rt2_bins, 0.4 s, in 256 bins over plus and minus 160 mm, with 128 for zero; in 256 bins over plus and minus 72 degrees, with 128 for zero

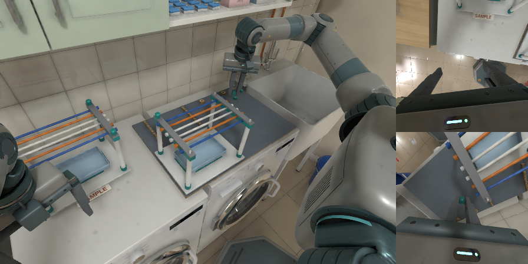R 518 -306 240, 9 -15 -98, 86 51 0, 19. L 532 434 265, 0 0 -100, 0 -100 0, 128. Base. Camera 232 421 736, 37 -61 -70, -81 -58 7

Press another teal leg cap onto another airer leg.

0 161 157 133 126 127 142 255 128 129 128 128 128 128 0 128 128 128
